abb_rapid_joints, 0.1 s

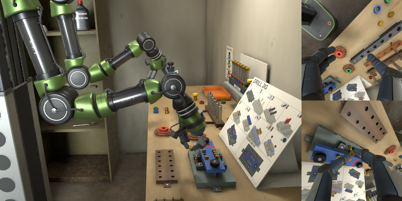R joints 3 5 99 -6 -75 -125, 560 -195 114, 9 43 -90, -65 71 27, 15, tips 0 -11 145, 12 13 147, -12 31 147. L joints 5 -1 122 -21 -86 -151, 482 297 201, 0 0 -100, 77 64 0, 78, tips 0 48 146, 12 -47 147, -12 -47 147. Torso joints 766. Base. Camera 411 -1038 531, 2 96 -29, 100 -3 -4
T_ROB_R: MoveAbsJ [2.6,5.1,99.1,-6.5,-74.6,-124.7], vmax, fine, tool0;
T_ROB_R: g_MoveTo 15.3;
T_ROB_R: Set_thumb [0.0,-10.8,145.2];
T_ROB_R: Set_index [11.5,12.7,147.3];
T_ROB_R: Set_middle [-11.5,30.6,146.6];
T_ROB_L: MoveAbsJ [5.2,-0.9,121.6,-21.4,-86.0,-150.5], vmax, fine, tool0;
T_ROB_L: g_MoveTo 78.2;
T_ROB_L: Set_thumb [0.0,48.1,145.7];
T_ROB_L: Set_index [11.5,-47.3,146.6];
T_ROB_L: Set_middle [-11.5,-47.1,146.5];
Set_torso [766.2];
Set_base [0.0,0.0,0.0];

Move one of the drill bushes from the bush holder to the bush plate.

T_ROB_R: MoveAbsJ [-3.7,14.6,88.9,-13.6,-77.7,-140.2], vmax, fine, tool0;
T_ROB_R: g_MoveTo 0.6;
T_ROB_R: Set_thumb [0.0,-8.4,144.3];
T_ROB_R: Set_index [11.5,7.1,145.3];
T_ROB_R: Set_middle [-11.5,30.8,146.5];
T_ROB_L: MoveAbsJ [5.2,-0.9,121.6,-21.3,-86.0,-150.5], vmax, fine, tool0;
T_ROB_L: g_MoveTo 78.8;
T_ROB_L: Set_thumb [0.0,48.0,145.8];
T_ROB_L: Set_middle [-11.5,-47.5,146.5];
Set_base [-0.1,0.1,0.0];
